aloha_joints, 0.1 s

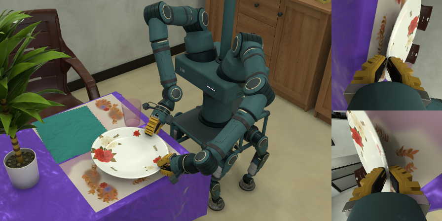R joints -26 69 8 101 34 -47 44, 592 179 52, 79 27 -55, -48 -29 -83, 2. L joints 53 71 44 57 2 62 -23, 663 365 52, 34 -80 -49, 8 -49 86, 1. Torso joints 12. Camera 1327 1264 1109, -49 -65 -58, -80 60 0
[0.927, 1.239, 0.766, 0.993, 0.030, 1.087, -0.402, 0.01, -0.456, 1.205, 0.142, 1.764, 0.592, -0.824, 0.761, 0.02, 0.012]

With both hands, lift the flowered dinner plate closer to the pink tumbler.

[0.924, 1.263, 0.762, 0.975, 0.024, 1.090, -0.425, 0.00, -0.452, 1.234, 0.138, 1.744, 0.575, -0.826, 0.762, 0.00, 0.012]
